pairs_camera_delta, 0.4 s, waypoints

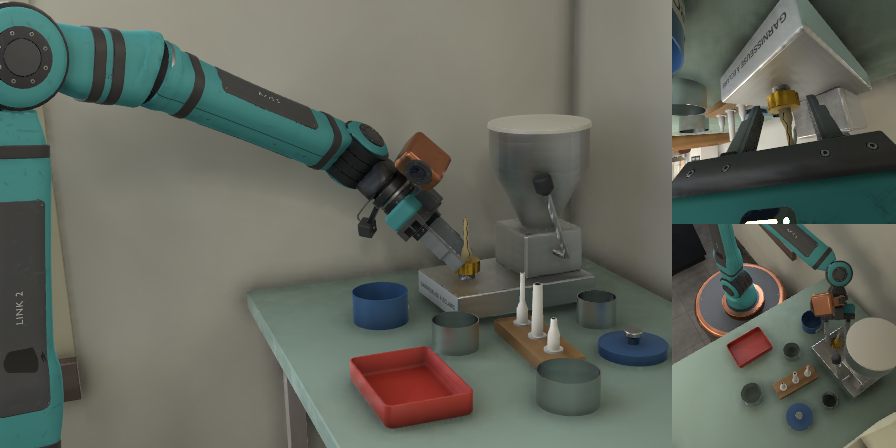R 188 48 1389, 72 69 -5, 32 -26 91, 56. Camera 495, -5 -96 -26

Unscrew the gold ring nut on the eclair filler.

position x=+9 y=+11 z=+0 rotation rx=+0.0 ry=+0.0 rz=-0.1
